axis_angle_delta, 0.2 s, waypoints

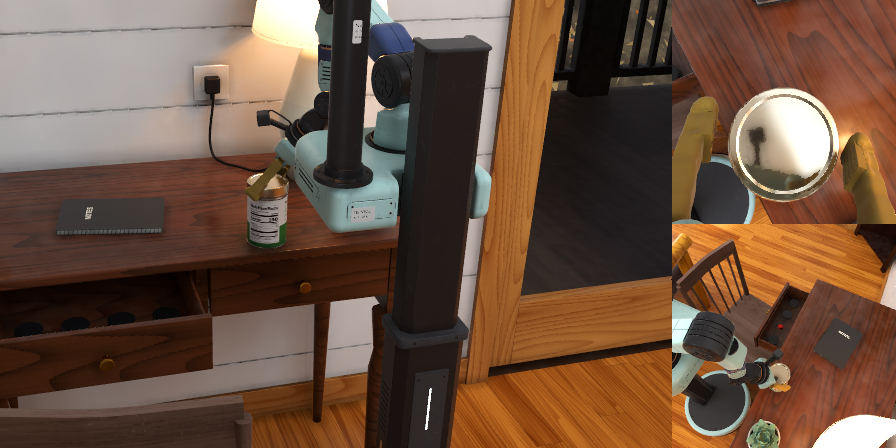R 354 147 259, 37 43 -82, 76 -66 0, 100. Camera -1291 583 991, 85 -30 -43, -31 -95 5

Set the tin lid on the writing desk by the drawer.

position: 0.1 0.0 0.6; rotation: -0.82 0.57 0.00 3.6
